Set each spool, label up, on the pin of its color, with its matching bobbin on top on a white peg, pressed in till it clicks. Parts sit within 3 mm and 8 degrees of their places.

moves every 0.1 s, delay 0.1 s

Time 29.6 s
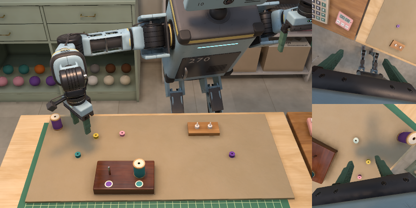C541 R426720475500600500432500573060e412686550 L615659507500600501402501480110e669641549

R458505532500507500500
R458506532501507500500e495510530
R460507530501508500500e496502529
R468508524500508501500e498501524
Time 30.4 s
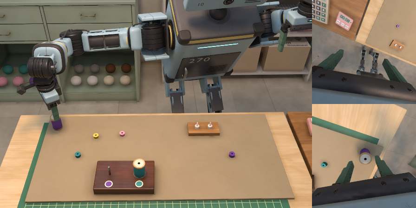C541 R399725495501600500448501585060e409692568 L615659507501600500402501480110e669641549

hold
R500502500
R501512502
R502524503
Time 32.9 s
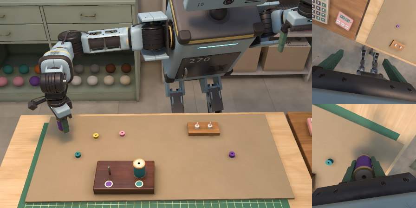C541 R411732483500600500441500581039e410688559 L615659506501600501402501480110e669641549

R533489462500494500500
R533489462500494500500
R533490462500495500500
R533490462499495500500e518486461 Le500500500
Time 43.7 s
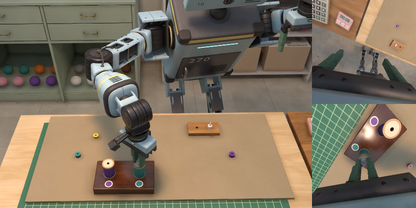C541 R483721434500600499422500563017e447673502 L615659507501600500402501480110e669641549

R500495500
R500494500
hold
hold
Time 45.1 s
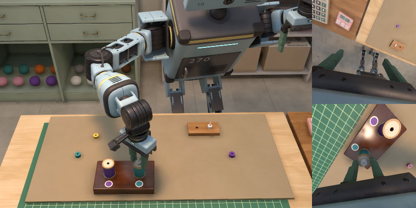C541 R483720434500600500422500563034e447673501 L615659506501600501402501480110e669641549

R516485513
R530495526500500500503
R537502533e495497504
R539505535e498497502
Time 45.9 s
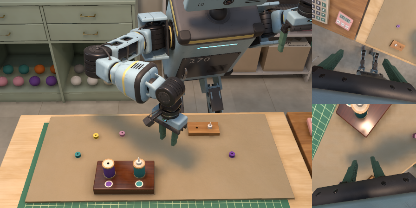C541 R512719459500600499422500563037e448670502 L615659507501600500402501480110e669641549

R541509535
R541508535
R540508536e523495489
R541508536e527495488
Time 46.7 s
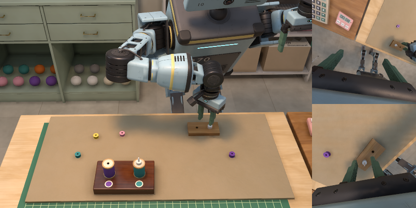C541 R546727490500600500422500563037e470668492 L615659507501600501402501480110e669641549

R511507510
hold
R500500500
hold
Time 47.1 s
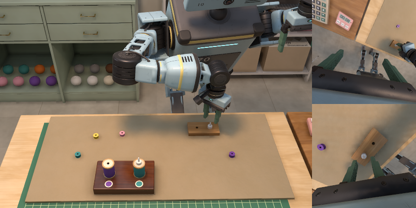C541 R549729492500600500422500563037e472668492 L615659507501600501402501480110e669641549

R500502500
R500513500
R500524499
R500524499
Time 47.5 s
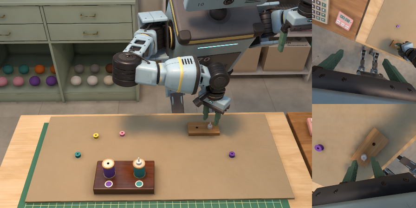C541 R549733492500600500422500563037e472670491 L615659507501600500402501480110e669641549

R500517500
R500508500
R500502500
hold
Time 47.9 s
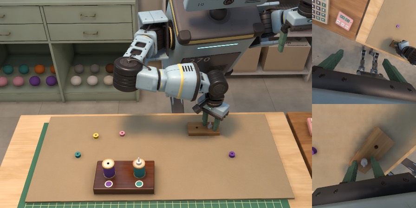C541 R549739492500600500422500563037e473674490 L615659507501600501402501480110e669641549

R500500500500500500473
hold
hold
hold
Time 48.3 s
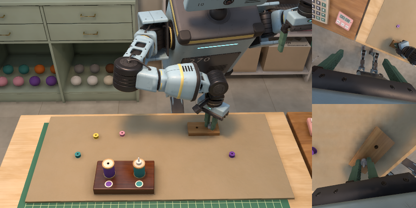C541 R549739492500600500422500563017e473674490 L615659507501600501402501480110e669641549

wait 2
R500491500
R498481498
R487475491e485484507
R474475484
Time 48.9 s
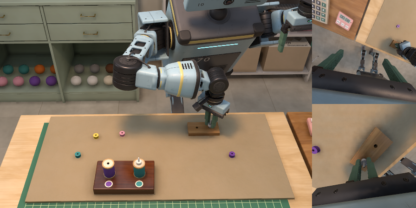C541 R549735492500600500422500563017e472672491 L615659506501600501402501480110e669641549

R464480478
R457487473
R455490471
R456491472
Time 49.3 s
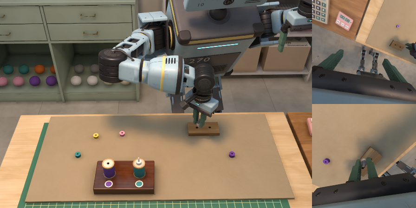C541 R534726482500600500422500563017e458669496 L615659507501600500402501480110e669641549

R456492472e474499516
R455492471
R455491471
R455492471
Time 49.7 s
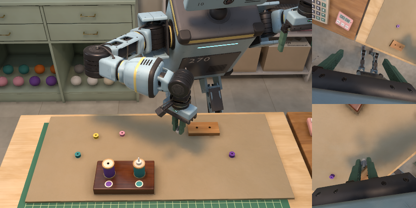C541 R512722468500600500422500563017e443671505 L615659507500600500402501480110e669640549

R455492471
R456492472
R456491472
R455491472e495498505
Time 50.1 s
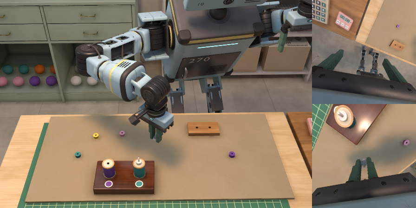C541 R492718455500600500422500563017e437672509 L615659507501600500402501480110e669641549

R455492471e498496503
R456491472
R455492471
R457495472
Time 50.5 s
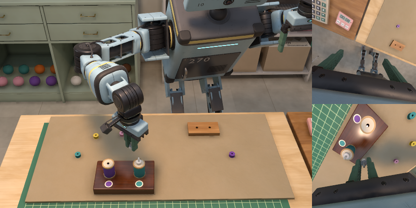C541 R474714444501600500422500563017e437672510 L615659507501600501402501480110e669641549

R466502478
R476507485
R489506492
R497502497
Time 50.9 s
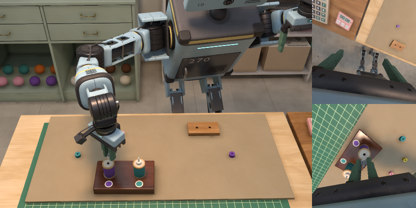C541 R459715434501600500422500563017e440672507 L615659506501600500402501480110e669641549

hold
hold
R500504500
R500508501
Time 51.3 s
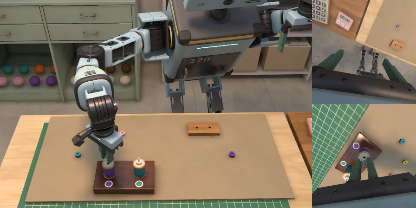C541 R458716433500600500422500563017e440673507 L615659507501600501402501480110e669641549

R500509501
R500508500
R500508500
R500509500
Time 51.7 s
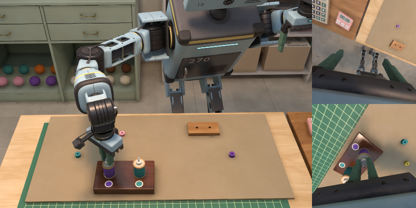C541 R458719434500600500422500563017e439674507 L615659507501600500402501480110e669641549

R501511500
R501513500
hold
R500507500
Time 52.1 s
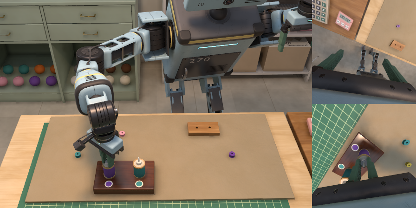C541 R458721434500600499422500563017e439675508 L615659507501600500402501480110e669641549

R500501500
R500496500
R501495500
R501496500
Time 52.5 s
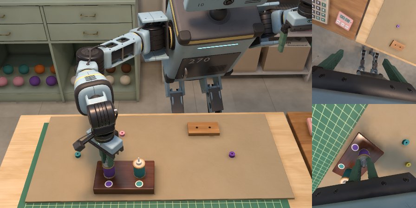C541 R458720433500600500422500563017e439675507 L615659506501600501402501480110e669641549

hold
hold
R500503500
R500505500500500500517
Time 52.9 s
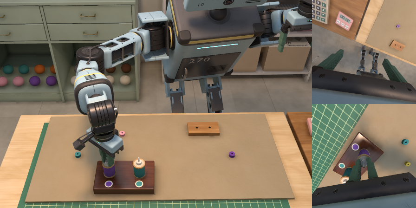C541 R458720433500600500422500563017e439675507 L615659506501600501402501480110e669641549

hold
hold
hold
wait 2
R500487500
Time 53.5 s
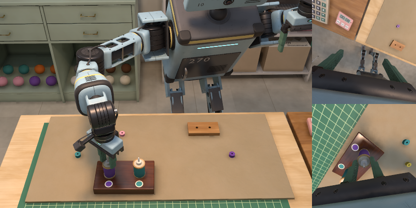C541 R458721433500600500422500563034e439675507 L615659507501600501402501480110e669641549

R499473501e503486500
R496468504
R490473508500501501500
R479493516500502501500
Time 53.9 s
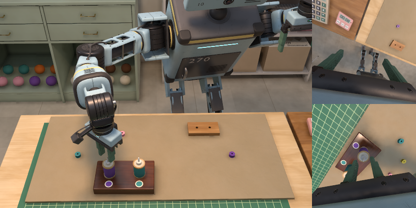C541 R457712434500600500422500563034e440671508 L615659507501600500402501480110e669640549

R470513524500502500506
R465524527501502499500
R466526527501502500500
R468526526500502500500
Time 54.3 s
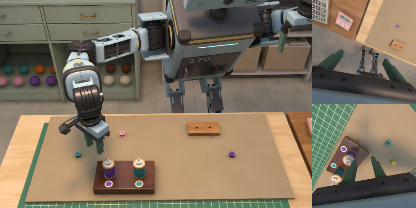C541 R443716445500600500424500566040e427675520 L615659507501600501402501480110e669641549

R468527526500502500500
R469529525500502500500
R473531522500502500500
R481529515
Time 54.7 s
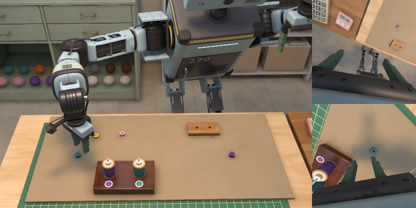C541 R431727455499600500426500568040e420680530 L615659507500600501402501480110e669641549

R490523508500501500500
R496513503
R499504501500501500500
R500500500
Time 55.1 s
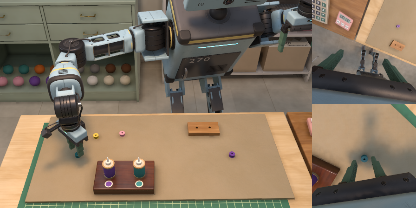C541 R425737459499600500427500569040e417683535 L615659506501600501402501480110e669641549

hold
R500501500
R501508500
R501515501
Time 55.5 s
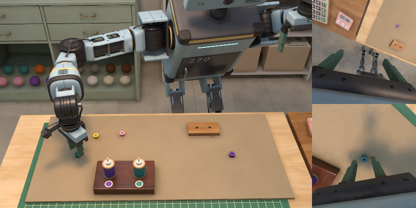C541 R425738459500600500428500569040e417684535 L615659507501600501402501480110e669641549

R501515501
R500510501
R500505501
hold
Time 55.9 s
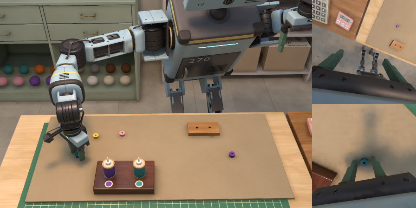C541 R426743459499600500428500569040e417685536 L615659506501600501402501480110e669641549

hold
R500500499500500500472
hold
R500500500
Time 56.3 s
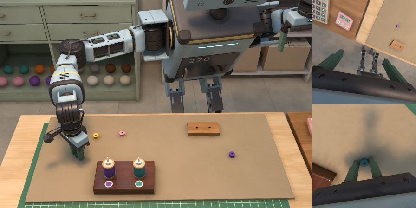C541 R426743459499600500428500569020e417685535 L615659507501600501402501480110e669641549

hold
hold
hold
R501485499
R503469498
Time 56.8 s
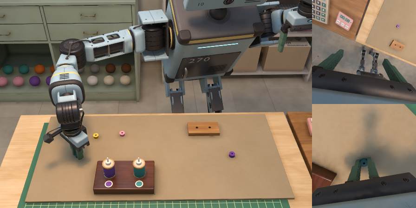C541 R426740459500600500428500569020e417684536 L615659506501600501402501480110e669641549

R507459497500499500500
R513455494e506486490 Le500501500
R523458489501499500500
R532464485501498500500
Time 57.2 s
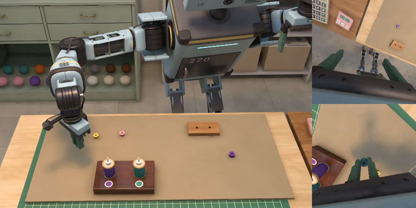C541 R430724457500600499427500569020e418681534 L615659507501600501402501480110e669641549

R539477482
R543486480500499500500
R546491479500498500500
R546493478
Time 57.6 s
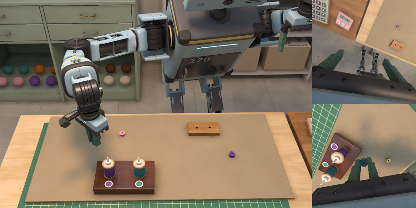C541 R451714448499600500425499566020e428674519 L615659507501600501402501480110e669641549

R546494478499498500500
R546494479
R546494479500499500500e531489474
R545495479500498500500
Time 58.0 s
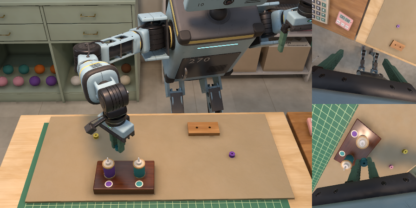C541 R469711440499600500424500565020e437672510 L615659507501600501402501480110e669641549

R537499483
R526504489500498499500
R512503494
R503501498499500500500
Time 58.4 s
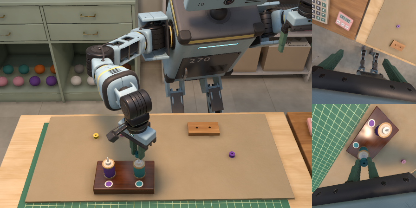C541 R483711434500600501422500563020e449669501 L615659506501600501402501480110e669641549

hold
hold
R499502501
R498505502
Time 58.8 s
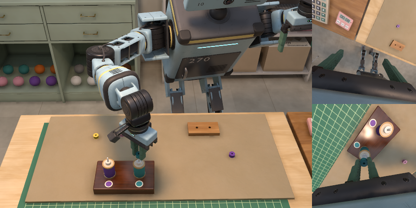C541 R483711433500600500422500563020e449669501 L615659507501600501402501480110e669641549

R498508501
R499510500
R500513500
R500514500
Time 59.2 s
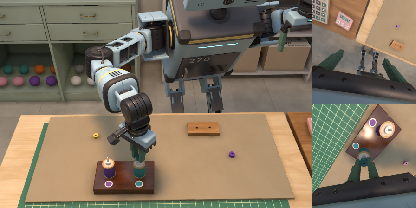C541 R483716434500600500422500563020e448671502 L615659507501600501402501480110e669641549

R500508500
hold
hold
R500501500500500500518
hold
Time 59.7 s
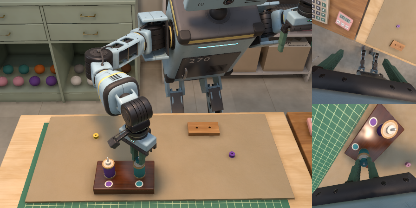C541 R483718434500600500422500563020e448672502 L615659507501600501402501480110e669641549

hold
hold
hold
hold
R500490500
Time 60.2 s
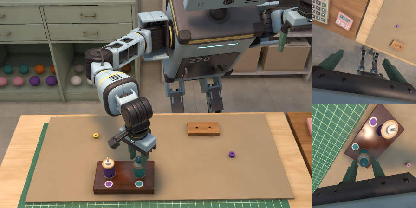C541 R483718434500600500422500563038e448672502 L615659507501600501402501480110e669641549

R501481501
R510481503
R520487506
R534498510
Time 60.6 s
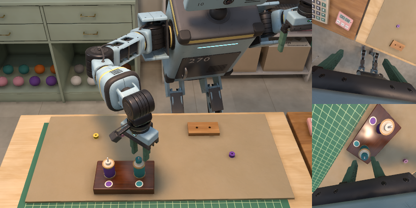C541 R487711435500600499422500563038e449669501 L615659507501600501402501480110e669641549

R544508513501500500503e513497493
R548513515
R547514515
R547515515
